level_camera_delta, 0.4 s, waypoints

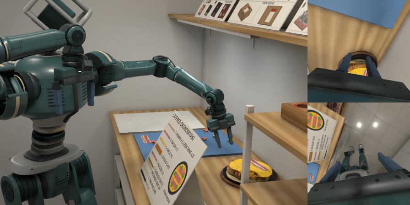R -231 314 1148, 0 100 0, -63 0 -78, 110. L 309 609 1623, 25 97 -4, 95 -23 20, 42. Base. Camera 711, 0 25 97, 100 0 0

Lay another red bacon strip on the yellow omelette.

R500500500500500500500 L407502609502500510500 B500500500
